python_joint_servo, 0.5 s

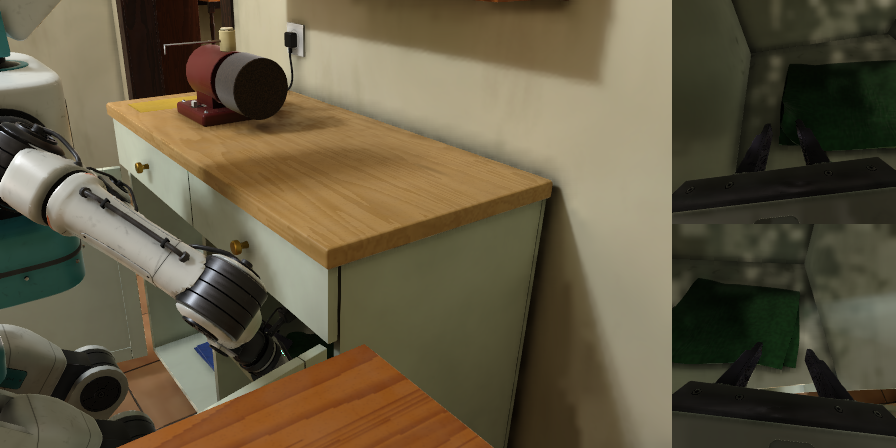R joints 54 54 -111 103 -3 -56 -67, 466 -312 456, 64 -14 -75, -21 -98 0, 80. L joints 40 -4 -95 61 -6 -66 -82, 512 -56 431, 72 1 -70, 2 -100 0, 44. Torso joints 150. Camera -40 -1062 1226, 52 75 -41, 82 -57 1
right.servo_j([0.937, 0.939, -1.934, 1.801, -0.046, -0.980, -1.167])
right.gripper.move(0.080)
left.servo_j([0.699, -0.063, -1.651, 1.060, -0.104, -1.145, -1.429])
left.gripper.move(0.044)
torso.move(0.150)

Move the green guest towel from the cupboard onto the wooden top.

left.servo_j([0.720, 0.001, -1.658, 1.271, -0.043, -1.217, -1.530])
left.gripper.move(0.080)
